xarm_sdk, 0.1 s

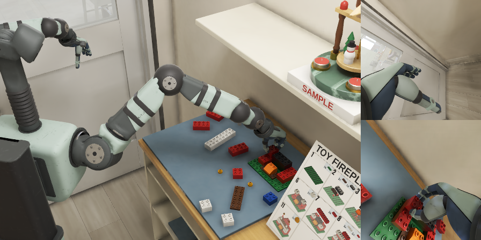R 352 -694 66, 0 -1 -100, 71 -70 0, 26, tips 13 20 104, 20 59 106, 5 59 105, -9 35 47. L 516 59 234, 0 0 -100, -100 0 0, 81, tips 13 10 103, 18 -89 104, 3 -89 105, -11 -90 102. Base. Camera -806 -761 1063, 75 25 -61, 28 -96 -5
right.set_servo_cartesian([352.1, -693.5, 65.8, 179.7, 0.5, 45.2])
right.set_gripper_position(278)
right.move_thumb(12.8, 20.2, 104.4)
right.move_index(20.0, 59.0, 105.5)
right.move_middle(5.0, 59.3, 105.0)
right.move_ring(-8.6, 35.5, 47.4)
left.set_servo_cartesian([515.8, 59.4, 234.0, 179.9, 0.1, -90.0])
left.set_gripper_position(850)
left.move_thumb(12.6, 10.3, 103.3)
left.move_index(17.8, -89.0, 104.3)
left.move_middle(3.4, -89.5, 105.3)
left.move_ring(-10.6, -90.1, 102.1)
base.move(0.0, 0.0, 0.0)

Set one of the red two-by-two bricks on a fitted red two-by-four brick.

right.set_servo_cartesian([351.5, -693.9, 64.1, 180.0, -0.1, 45.8])
right.set_gripper_position(123)
right.move_thumb(14.7, 38.1, 99.4)
right.move_index(18.9, 48.5, 103.2)
right.move_middle(4.5, 49.9, 102.0)
right.move_ring(-8.6, 35.1, 48.1)
left.set_servo_cartesian([515.8, 59.1, 234.1, 179.9, 0.2, -90.0])
